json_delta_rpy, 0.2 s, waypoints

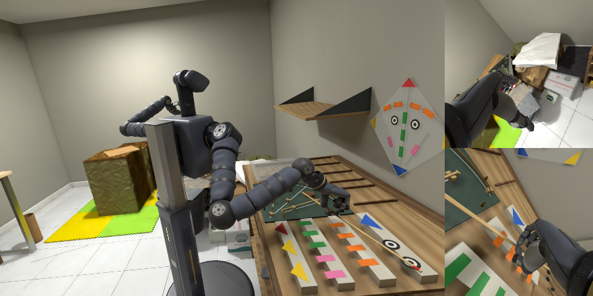R 182 -629 940, -11 -23 -97, 86 -51 2, 0, tips 18 36 107, 19 53 108, 7 45 63, -10 43 56, -22 42 51. L 319 500 1175, 0 0 -100, -97 -26 0, 96, tips 15 12 123, 21 -106 124, 4 -106 125, -13 -107 122, -28 -104 102. Base. Camera -547 -888 1427, 64 72 -27, 72 -68 -11

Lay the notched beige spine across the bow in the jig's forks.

{"right": {"position": {"x": 16.8, "y": 32.4, "z": -1.0}, "rotation": {"roll": 0.1, "pitch": -0.2, "yaw": 16.0}, "grip": 0.01, "thumb": {"thumb_x": 0.9, "thumb_y": 6.6, "thumb_z": -3.7}, "index": {"index_x": 1.2, "index_y": -5.8, "index_z": -3.6}, "middle": {"middle_x": -0.1, "middle_y": 0.0, "middle_z": 0.5}, "ring": {"ring_x": -0.1, "ring_y": -0.3, "ring_z": 0.7}, "little": {"little_x": 0.7, "little_y": 0.0, "little_z": 1.0}}, "left": {"position": {"x": -0.1, "y": -0.5, "z": -0.1}, "rotation": {"roll": 0.5, "pitch": -0.1, "yaw": 0.0}}}
